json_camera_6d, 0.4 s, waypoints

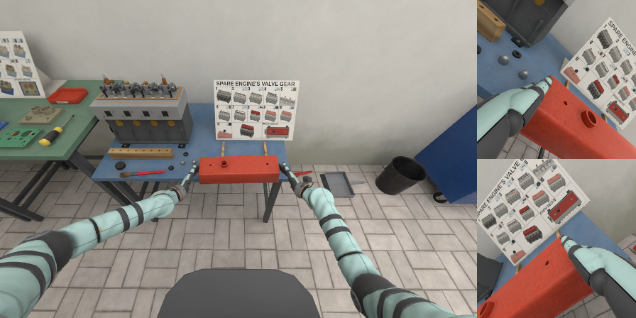R 143 67 754, -96 -13 27, 30 -44 85, 26, tips 47 87 62, 22 120 82, 4 130 85. L -132 73 751, 94 -16 30, 34 42 -84, 27, tips 46 -87 63, 22 -122 79, 4 -131 82. Base. Head 0 47. Camera 1413, 0 -63 -78
{"right": {"position": [0.143, 0.067, 0.754], "rotation": [-0.007, -0.891, -0.454, 0.296, -0.435, 0.850], "gripper": 0.026, "thumb": [0.047, 0.087, 0.062], "index": [0.022, 0.120, 0.082], "middle": [0.004, 0.130, 0.085]}, "left": {"position": [-0.132, 0.073, 0.751], "rotation": [-0.008, -0.891, -0.453, 0.338, 0.424, -0.840], "gripper": 0.027, "thumb": [0.046, -0.087, 0.063], "index": [0.022, -0.122, 0.079], "middle": [0.004, -0.131, 0.082]}, "base": [0.000, 0.000, 0.000], "head": [0.007, 0.813]}

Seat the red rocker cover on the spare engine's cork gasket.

{"right": {"position": [0.125, 0.067, 0.753], "rotation": [-0.009, -0.892, -0.453, 0.286, -0.436, 0.853], "gripper": 0.013, "thumb": [0.047, 0.087, 0.062], "index": [0.022, 0.120, 0.082], "middle": [0.004, 0.128, 0.087]}, "left": {"position": [-0.114, 0.073, 0.750], "rotation": [-0.009, -0.892, -0.452, 0.333, 0.424, -0.843], "gripper": 0.016, "thumb": [0.047, -0.087, 0.063], "index": [0.022, -0.120, 0.082], "middle": [0.003, -0.128, 0.087]}, "base": [0.000, 0.000, 0.000], "head": [0.006, 0.813]}
